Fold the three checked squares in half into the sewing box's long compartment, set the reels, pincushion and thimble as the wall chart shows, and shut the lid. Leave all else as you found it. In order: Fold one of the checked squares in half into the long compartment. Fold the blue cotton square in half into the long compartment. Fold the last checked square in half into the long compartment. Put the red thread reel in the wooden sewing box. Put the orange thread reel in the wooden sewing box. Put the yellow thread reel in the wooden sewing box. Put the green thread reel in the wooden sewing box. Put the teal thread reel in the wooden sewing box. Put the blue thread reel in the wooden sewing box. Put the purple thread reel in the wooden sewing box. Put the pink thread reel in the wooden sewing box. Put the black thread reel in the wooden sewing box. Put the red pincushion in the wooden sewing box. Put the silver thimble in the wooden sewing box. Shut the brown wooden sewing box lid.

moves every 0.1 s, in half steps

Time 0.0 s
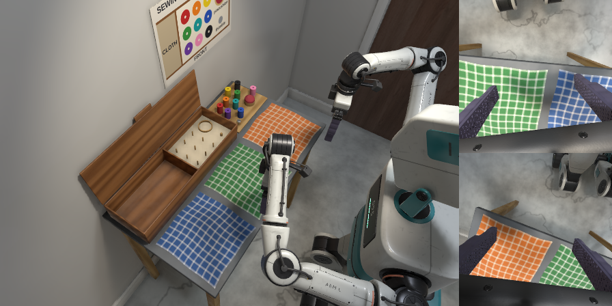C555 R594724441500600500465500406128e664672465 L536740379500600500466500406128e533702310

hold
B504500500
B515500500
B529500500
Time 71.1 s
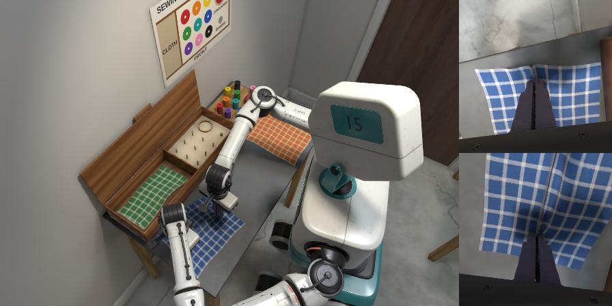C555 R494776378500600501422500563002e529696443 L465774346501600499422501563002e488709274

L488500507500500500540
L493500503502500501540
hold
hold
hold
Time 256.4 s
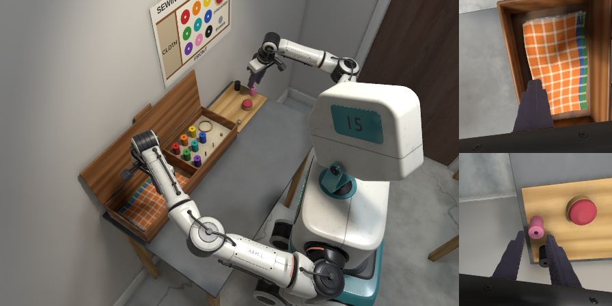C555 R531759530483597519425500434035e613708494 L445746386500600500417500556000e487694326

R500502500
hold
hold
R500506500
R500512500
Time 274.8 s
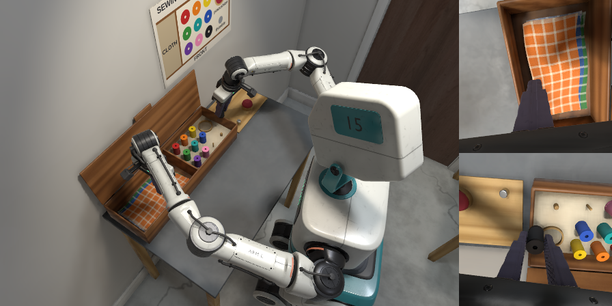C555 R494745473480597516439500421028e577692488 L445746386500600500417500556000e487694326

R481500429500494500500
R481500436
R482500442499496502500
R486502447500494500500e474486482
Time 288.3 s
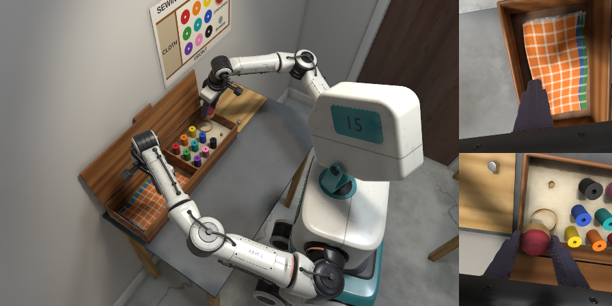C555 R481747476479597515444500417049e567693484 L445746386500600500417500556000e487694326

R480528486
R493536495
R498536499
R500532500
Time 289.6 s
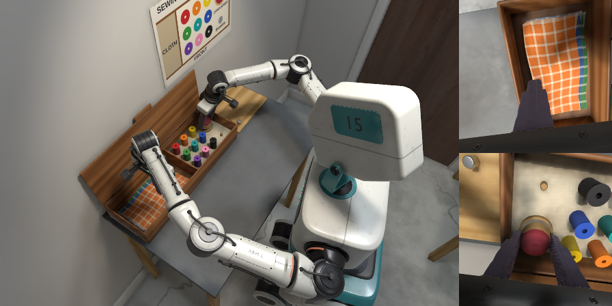C555 R478760474479597515444500417049e565698485 L445746386500600500417500556000e487694326

R500506500
R500508500
R502508501
R502506501
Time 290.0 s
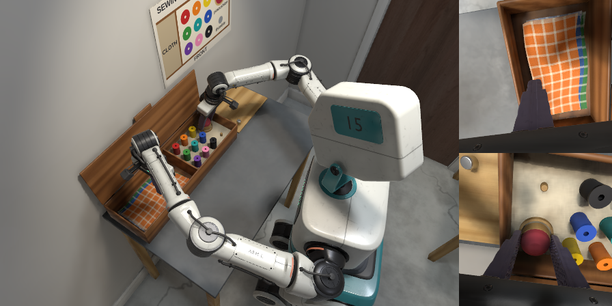C555 R478762474479597515444500417049e565699485 L445746386500600500417500556000e487694326

R500506500
R500506500
R500504500
R500502500
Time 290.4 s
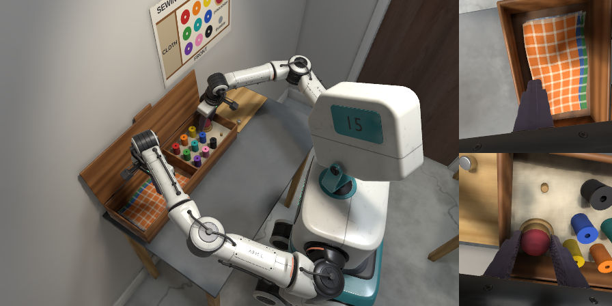C555 R478763474479597515444500417049e565699485 L445746386500600500417500556000e487694326

R500502500
R500502500
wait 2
R500500500500500500515
R500500500500500500505
hold
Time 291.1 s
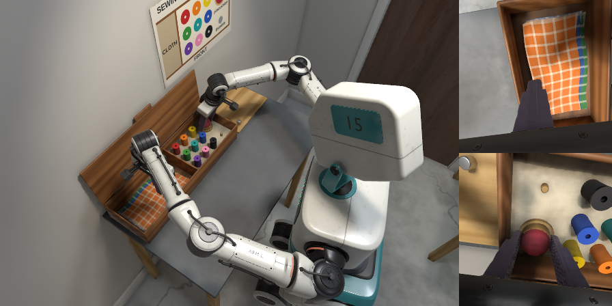C555 R478763474479597515444500417049e565699485 L445746386500600500417500556000e487694326

hold
hold
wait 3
R500492500
R500484500
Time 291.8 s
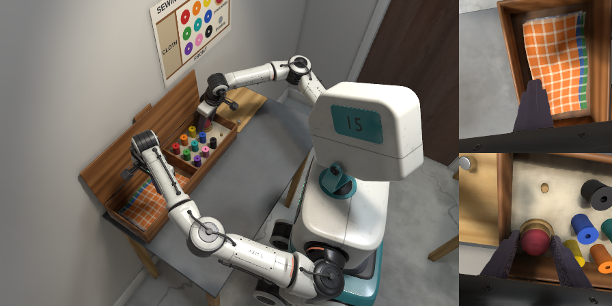C555 R478762474479597515444500417054e565699485 L445746386500600500417500556000e487694326

R500476500
R500470500
R500468500
R500472500
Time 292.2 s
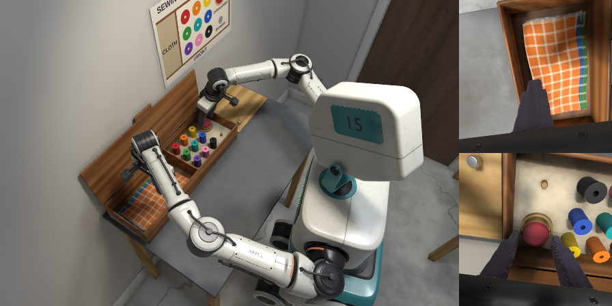C555 R478756474478597515444500417054e565697484 L445746386500600500417500556000e487694326

R500484500
hold
hold
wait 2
R500494500500500500496
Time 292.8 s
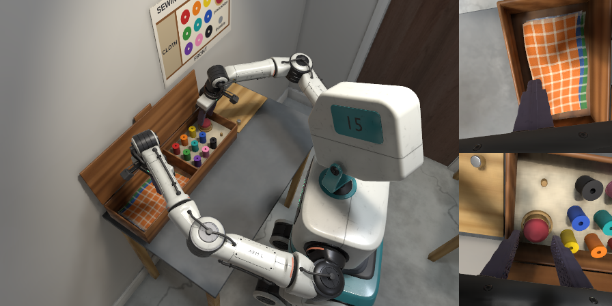C555 R478754474479597515444500417054e565696484 L445746386500600500417500556000e487694326

R501486498
R506476502
R514474505
R530480509500500500496e527488511
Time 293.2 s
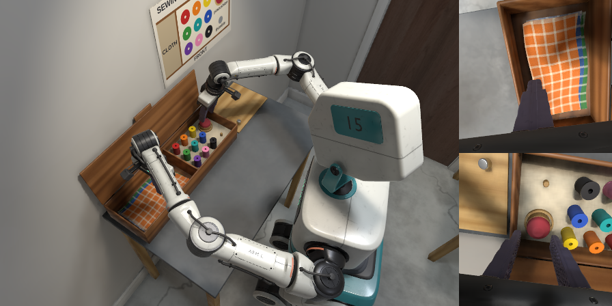C555 R481749475478597515444500417046e566694484 L445746386500600500417500556000e487694326

R544488513e541494518
R558494518500500500496e554502524
R567498522
R574500524498500499496
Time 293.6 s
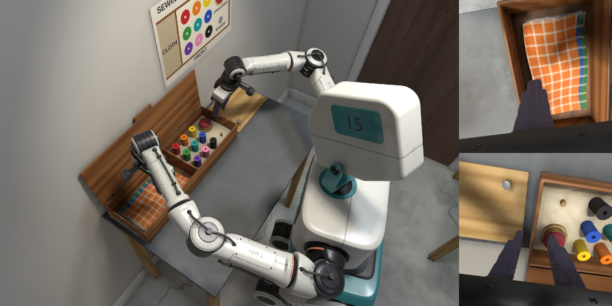C555 R494748479478596515444500417038e578694489 L445746386500600500417500556000e487694326

R574500524
R572502522499500497496
R567504519
R553514514
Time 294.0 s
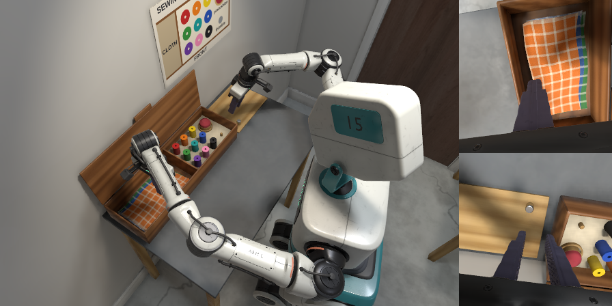C555 R510749483478597514444500417034e594699494 L445746386500600500417500556000e487694326

R540528513
R522540507
R508544503
R500542500500500500503
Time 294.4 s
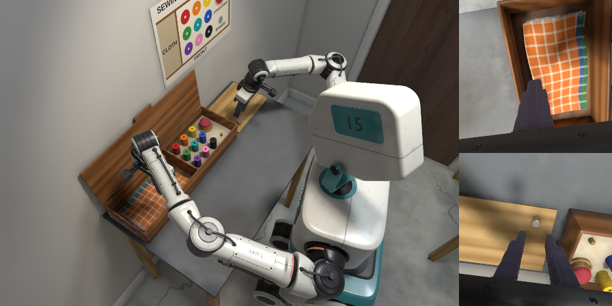C555 R514756485479597514444500417034e600703495 L445746386500600500417500556000e487694326

R499536502
R500530500
R500524500
R500520500500500500503
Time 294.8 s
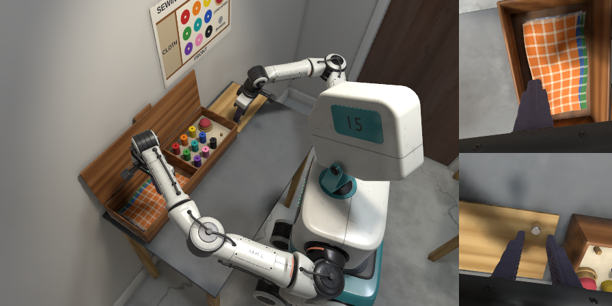C555 R514764485479597514444500417037e600705495 L445746386500600500417500556000e487694326

R500514500500500500496
hold
R500502500
hold
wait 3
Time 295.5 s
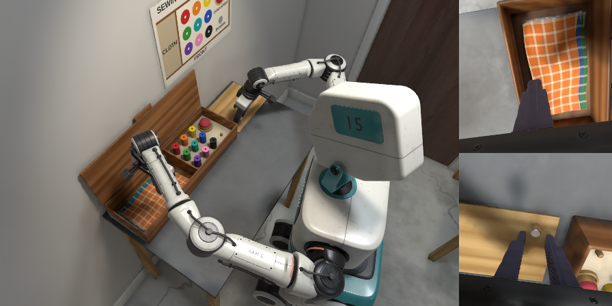C555 R514765485479597514444500417033e600705495 L445746386500600500417500556000e487694326

R500504500
R500508500
R500512500
R500516500
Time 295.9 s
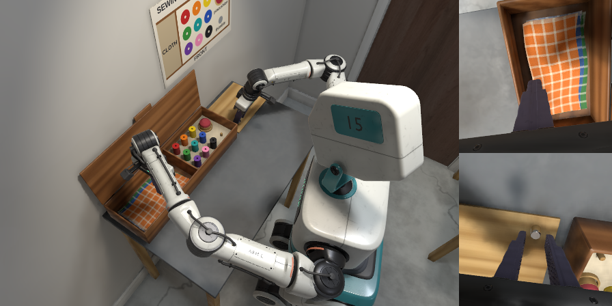C555 R514767485479597514444500417033e600706495 L445746386500600500417500556000e487694326

R500516500
R500516500
R500514500
R500512500
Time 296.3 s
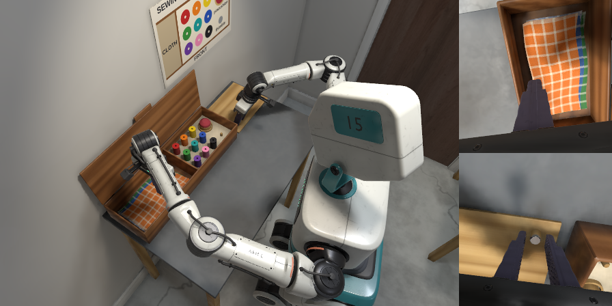C555 R514771485479597514444500417033e601707495 L445746386500600500417500556000e487694326

R500510500
R500508500e503494499
hold
hold
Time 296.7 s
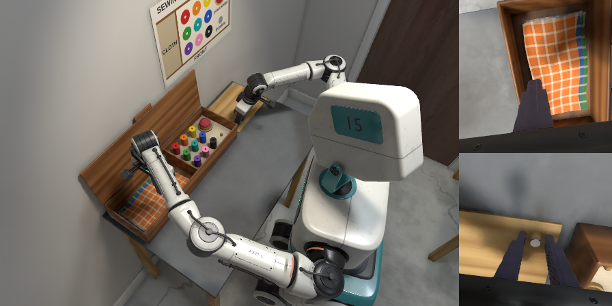C555 R514772485479597514444500417033e601706495 L445746386500600500417500556000e487694326

hold
hold
R500500500500500500497
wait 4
R500500500500500500497
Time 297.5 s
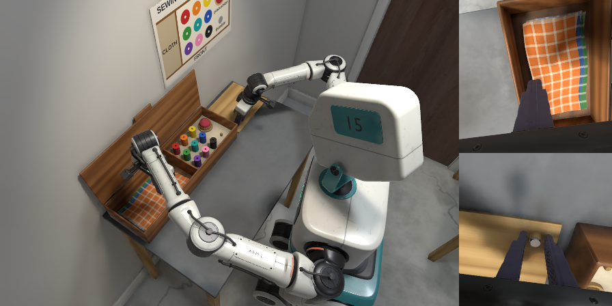C555 R514772485479597514444500417030e601706495 L445746386500600500417500556000e487694326

hold
R500500500500500500497
hold
R500500500500500500497
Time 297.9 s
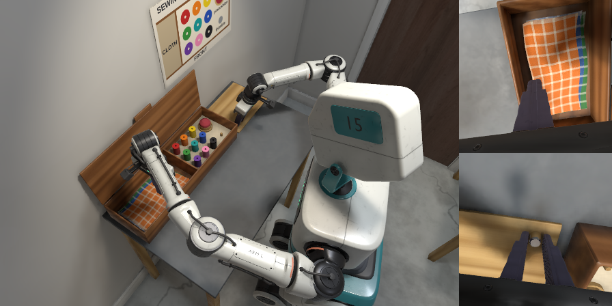C555 R514772485479597514444500417024e601706495 L445746386500600500417500556000e487694326

hold
R500500500500500500497
hold
R500500500500500500497
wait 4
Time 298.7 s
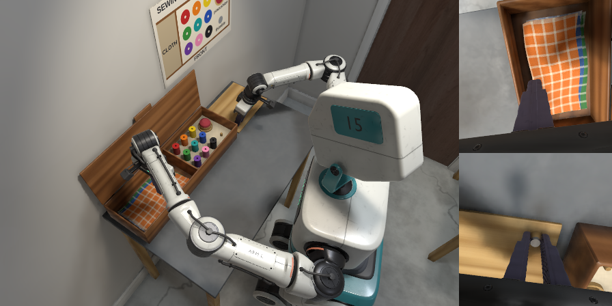C555 R514772485479597514444500417018e601706495 L445746386500600500417500556000e487694326

R500494500
R500488500
R500480500
R500472500
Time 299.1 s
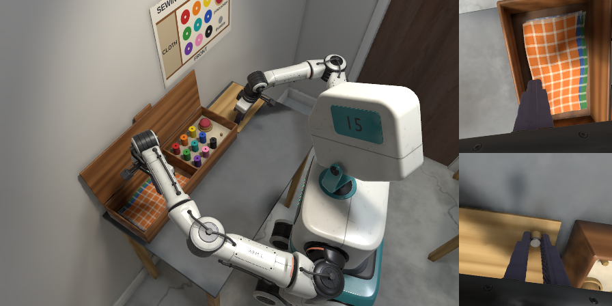C555 R514769485479597514444500417018e601706495 L445746386500600500417500556000e487694326

R500464500
R500456500
R500448500
R498444499
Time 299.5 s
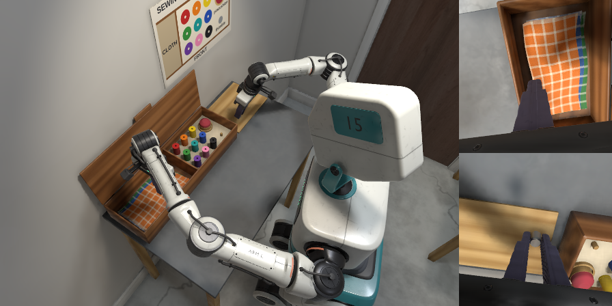C555 R514758485478597514444500417018e600703495 L445746386500600500417500556000e487694326

R492440490
R485442480
R470462465
R460484453
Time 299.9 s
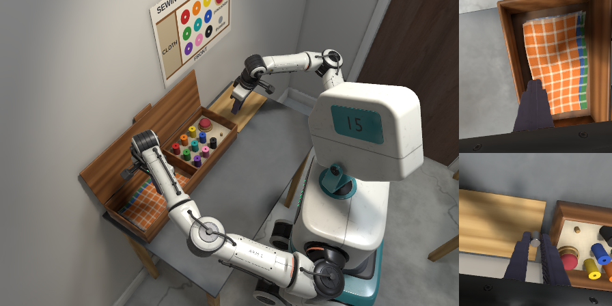C555 R509748479479597514444500417018e594699494 L445746386500600500417500556000e487694326

R457496449e444474486
R459500450e450476485
R461500454
R466502457
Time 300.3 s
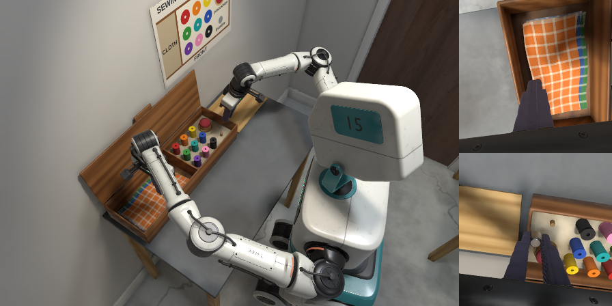C555 R500748468479597515444500417018e583694490 L445746386500600500417500556000e487694326

R470510462
R474518470
R484528484
R495534494
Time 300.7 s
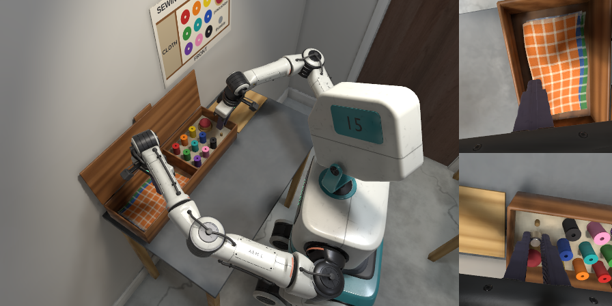C555 R495753463479597515444500417018e576694488 L445746386500600500417500556000e487694326

R499532497
R500528500
R500522500
R500518500
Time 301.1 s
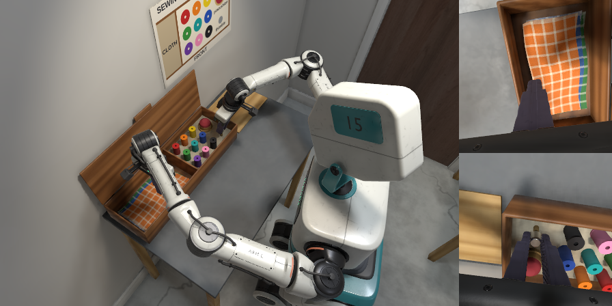C555 R495758463479597514444500417018e576697489 L445746386500600500417500556000e487694326

R500514500
R500510500
hold
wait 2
R500502500
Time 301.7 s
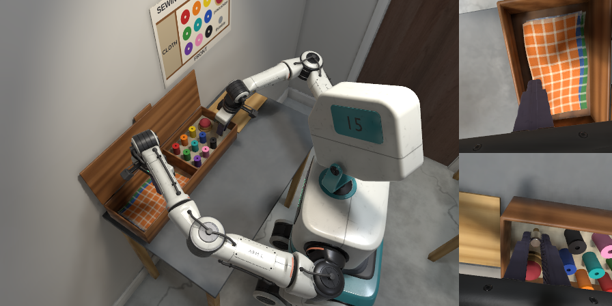C555 R495760463479597514444500417018e576697489 L445746386500600500417500556000e487694326

hold
R500504500
R500506500
R500508500
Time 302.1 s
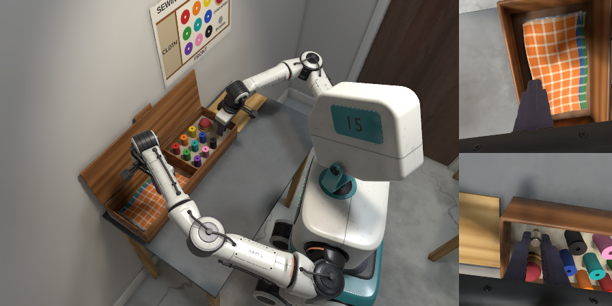C555 R495761463478597514444500417018e576698489 L445746386500600500417500556000e487694326

R500508500
R500508500
R500508500
R502508501
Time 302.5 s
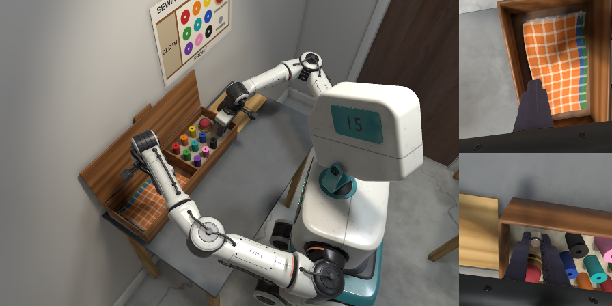C555 R495763463479597514444500417018e575699489 L445746386500600500417500556000e487694326

R502506501
R500504500
R498504499
R500504500
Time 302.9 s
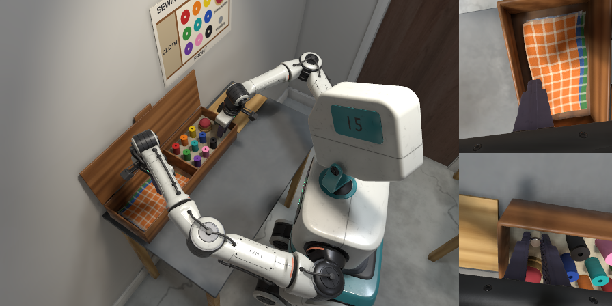C555 R495764463479597514444500417018e575699489 L445746386500600500417500556000e487694326

hold
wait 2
R498500499500500500512
hold
R500500500
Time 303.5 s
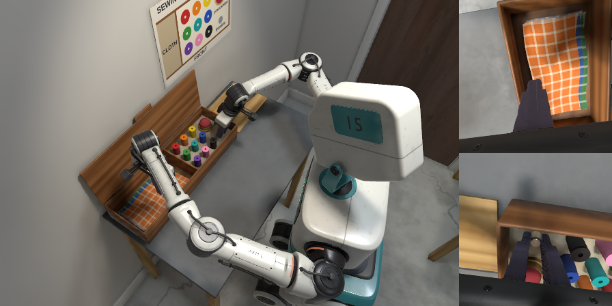C555 R495764463479597514444500417018e575699489 L445746386500600500417500556000e487694326

hold
hold
hold
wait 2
R500498500 L500498500502498501540
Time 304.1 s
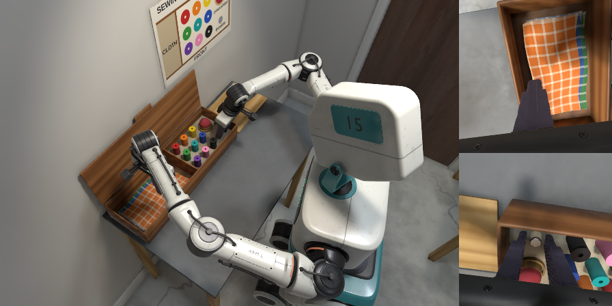C555 R495764463479597514444500417030e575699490 L445746386500600500417500556000e487694326

R500496500 L502496501502496504540
R500494500 L502492504502494504540
R500492500 L502490504504492505540
R500488500 L503488507505488506540
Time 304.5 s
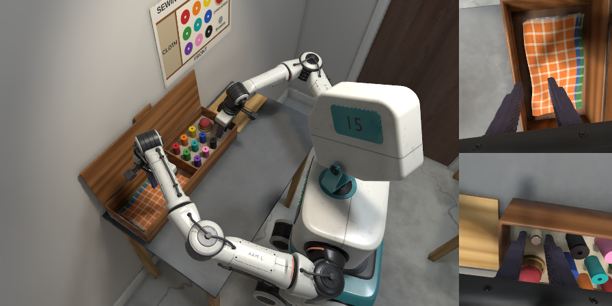C555 R495763463479597514444500417030e576699489 L446744386496600503414495551052e487693323

R500486500 L504486505507486507540
R500486500e499488497 L505484506509484508539
R500482500 L506482509508482510500
R500480500 L506478509509480511500
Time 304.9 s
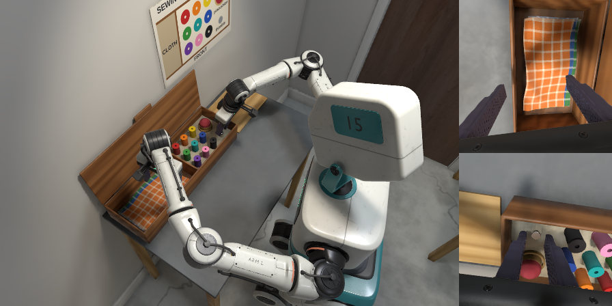C555 R495759463479597514444500417030e576697489 L447740388488599508409486538101e486692318

R500478500 L507476512512480511500
R500476500 L508474510515478510500
R500474500 L508472513517474511500
R500472500 L508470513518474512500
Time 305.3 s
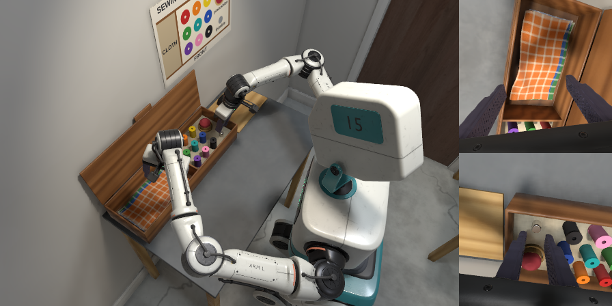C555 R495753463478597514444500417030e576695489 L449734391477596516405474518101e486689312

R500472500 L508472513518474512500
R503474499 L508472513518474512500e505484479
R504474501 L509470516519476511500e506482480
R509476501 L506472516522476510500
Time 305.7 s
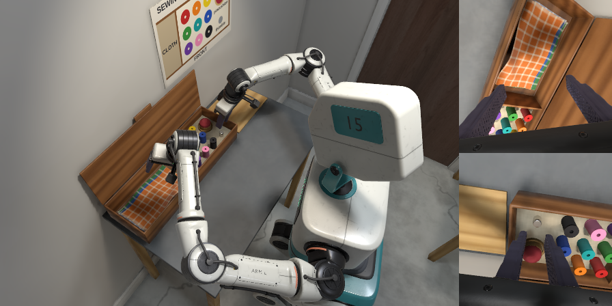C555 R496747463478597515444500417030e576693488 L451727394464590524407464495101e487686307

R516480501498500499500 L502474518522476510500
R525482503 L499474523522478510500
R533484505498500496500 L497474529525478510500
R543490505 L493474532525478510500
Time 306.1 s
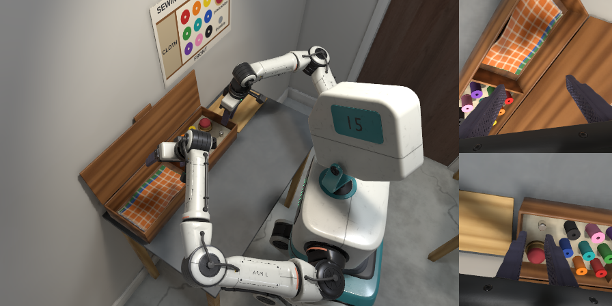C555 R502744464480597513444500417030e580692489 L450722400452581532413460471101e488685305

R553494505498500496500 L489474534525480510500
R556494507496500495500 L490476536527482511500
R556494507497500493500e540500508 L488476538528482509500
R556494507497500493500 L487478537528482509500
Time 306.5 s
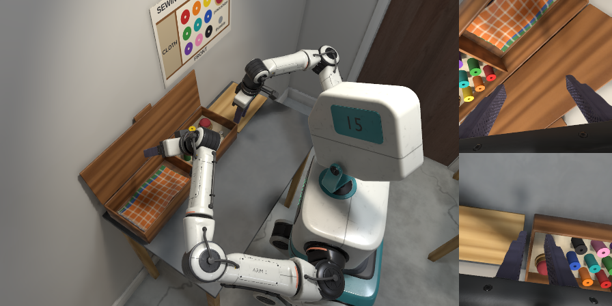C555 R514742465483598511445500417030e589693492 L447716408441570540422462451101e488684307

R557494505 L488476535528482509500
R554494506498500496500 L488478535528484509500
R553494507497500493500 L488478535529486508500e499502512
R550494505497500493500 L489480531527488506500
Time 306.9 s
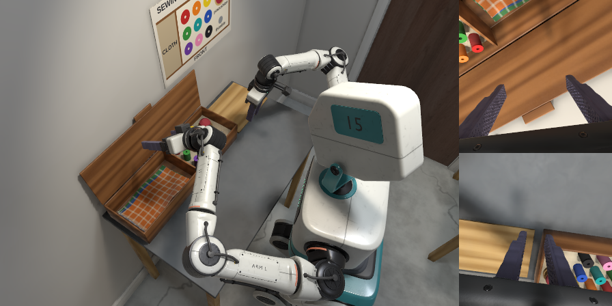C555 R527741466486599509445500417030e599696493 L445711416432557546431470434101e488685310

R548494504496500495500 L491478530527490506500
R544496506 L491480530524490507500
R541496504498500496500 L491482528523490506500
R538496504 L493484524523492506500
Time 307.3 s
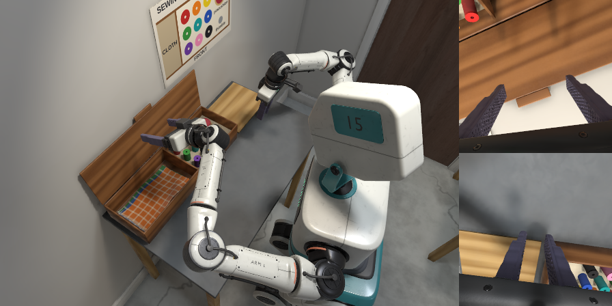C555 R536740467488599507445500417030e606699494 L443707422426545550438480424101e487687314

R537496503498500496500 L491484523521494505500
R534496504498500496500 L493486522519494504500
R529496503498500496500 L494486520517494504500
R528498502 L493488517517496504500
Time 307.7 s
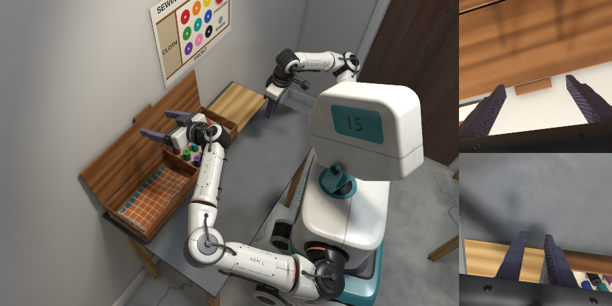C555 R544739468491599506445500417030e611702494 L441703427422535552442490419101e487689317

R525498503499500497500 L494490515515498503500
R522498503499500497500 L495492514513498502500
R518498502 L497492512511498502500e502500508
R516498501499500497500 L498494511508498503500
